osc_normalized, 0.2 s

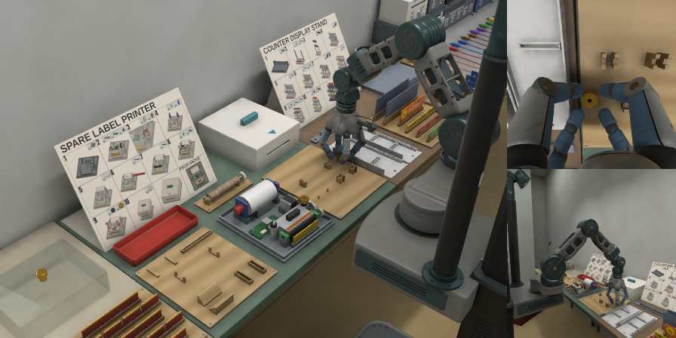R 455 -237 29, 0 0 -100, 72 69 0, 39, tips 0 -29 158, 29 0 158, 0 29 157, -29 0 157. Base. Camera -374 1217 1130, 51 -64 -58, -77 -64 2

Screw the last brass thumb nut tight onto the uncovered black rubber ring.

[0.001, -0.001, -0.035, 0.000, 0.000, 0.000, 0.51, 0.000, 0.000, 0.000, 0.000, 0.000, 0.000, 0.000, 0.000, 0.000, 0.000, 0.000, 0.000, 0.000, 0.000, 0.000]
